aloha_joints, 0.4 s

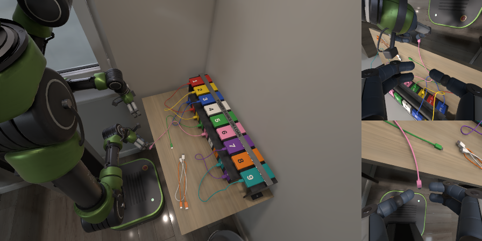R joints -83 -19 99 -20 -53 153, 226 39 33, 59 -20 -78, 19 -91 37, 25, tips 0 -22 129, 12 20 130, -12 20 131. L joints -5 -47 136 -9 -79 -76, 229 157 151, 24 -52 -82, 0 84 -54, 25, tips 0 22 129, 12 -21 131, -12 -21 131. Torso joints 757. Base. Camera 254 -455 910, 20 54 -82, 94 -33 1
[-0.081, -0.813, 2.371, -0.160, -1.383, -1.330, 0.20, 0.000, 0.022, 0.129, 0.012, -0.021, 0.131, -0.012, -0.021, 0.131, -1.456, -0.335, 1.727, -0.357, -0.919, 2.675, 0.20, 0.000, -0.022, 0.129, 0.012, 0.020, 0.130, -0.012, 0.020, 0.131, 0.757, 0.000, 0.000, 0.000]

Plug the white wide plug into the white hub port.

[-0.081, -0.813, 2.371, -0.160, -1.383, -1.331, 0.20, 0.000, 0.021, 0.129, 0.012, -0.021, 0.131, -0.012, -0.021, 0.131, -1.466, -0.325, 1.691, -0.378, -0.900, 2.716, 0.20, 0.000, -0.022, 0.129, 0.012, 0.020, 0.130, -0.012, 0.020, 0.131, 0.757, 0.000, 0.000, 0.000]
